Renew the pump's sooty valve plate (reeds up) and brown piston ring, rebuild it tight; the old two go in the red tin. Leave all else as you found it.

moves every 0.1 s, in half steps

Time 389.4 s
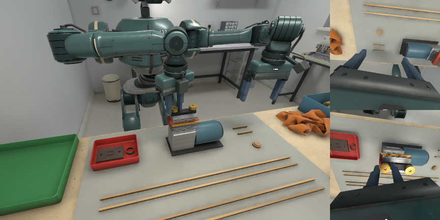C534 R507577363500600500585500552031e432527372 L579571370500600500400500495100e607530439

R499500498500432500500
R498500501500474500500
hold
R500500500500500500483
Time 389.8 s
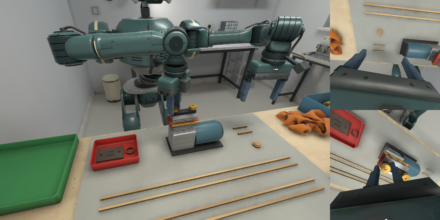C534 R507577363500600500557500582031e432528372 L579571370500600500400499495100e607530439

hold
R500502500
hold
R499502498500508500500
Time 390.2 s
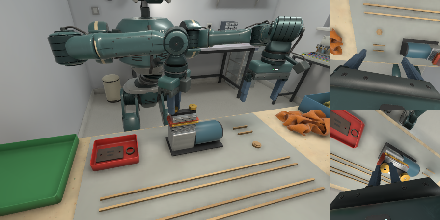C534 R507577363500600501557500582023e432528372 L579571370500600500400499495100e607530439

R499502498500546500500
R499502498501588502500
R499502498501610502500
R499502498501616502500
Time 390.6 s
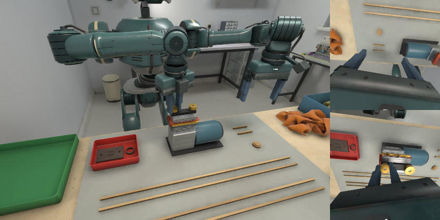C534 R507577363500600500586500552023e432527372 L579571370500600500400500495100e607530439

R499502498501616502500
R499502498501616504500
R499502498503616503500e501482504
R499502498503616501500
